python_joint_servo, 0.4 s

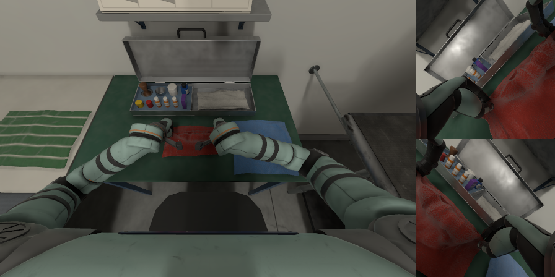R joints 44 25 -57 125 54 -133 121, 406 -35 63, 8 0 -100, 100 0 8, 1, tips 14 36 102, 18 49 104, 4 50 104. L joints 26 38 -38 136 48 -119 98, 406 147 62, 8 0 -100, -100 0 -8, 0, tips 14 -37 103, 14 -49 105, 3 -44 103. Torso joints 236. Base. Head 0 54. Camera 132 1 542, 47 0 -88, 0 -100 0
right.servo_j([0.765, 0.439, -0.988, 2.188, 0.945, -2.329, 2.110])
right.gripper.move(0.001)
right.move_thumb(0.014, 0.036, 0.102)
right.move_index(0.018, 0.049, 0.104)
right.move_middle(0.004, 0.050, 0.104)
left.servo_j([0.461, 0.667, -0.670, 2.367, 0.846, -2.070, 1.706])
left.gripper.move(0.000)
left.move_thumb(0.014, -0.037, 0.103)
left.move_index(0.014, -0.049, 0.105)
left.move_middle(0.003, -0.044, 0.103)
torso.move(0.236)
base.move(0.000, 0.000, 0.000)
head.move(0.001, 0.950)

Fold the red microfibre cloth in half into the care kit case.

right.servo_j([0.814, 0.447, -0.972, 2.189, 0.901, -2.316, 2.086])
right.gripper.move(0.000)
right.move_thumb(0.016, 0.055, 0.093)
right.move_index(0.017, 0.035, 0.098)
right.move_middle(0.004, 0.042, 0.101)
left.servo_j([0.508, 0.670, -0.650, 2.369, 0.808, -2.050, 1.689])
left.move_thumb(0.016, -0.057, 0.092)
left.move_index(0.017, -0.030, 0.097)
left.move_middle(0.004, -0.040, 0.101)
